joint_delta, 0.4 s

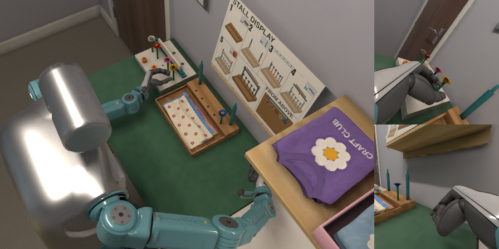R joints 76 35 -121 51 44 39 85, 610 -190 77, 8 74 -67, 90 24 37, 0, tips 21 44 80, 18 47 124, 6 44 75. L joints 0 13 -4 96 -65 -30 163, 548 345 98, 96 -23 -19, -23 -97 -1, 17, tips 16 -31 125, 21 -63 126, 4 -63 126. Torso joints 313. Base. Camera 64 -550 1399, 28 42 -86, 85 -53 2

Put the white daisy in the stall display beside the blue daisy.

R501500500500500500500500t500500500i500500500m500500500 L504495611471544555462501t500500500i500500500m500500500 B500500500
